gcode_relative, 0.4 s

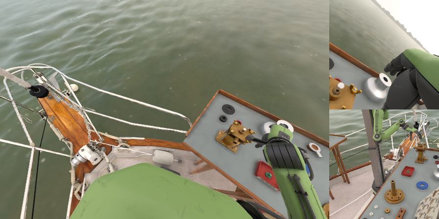R 439 -353 282, 26 -23 -94, 84 -42 34, 96, tips 15 -12 123, 21 104 125, 4 106 126, -12 107 122. Base. Camera 116 24 772, 52 19 -83, 34 -94 0

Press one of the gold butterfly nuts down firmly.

M2
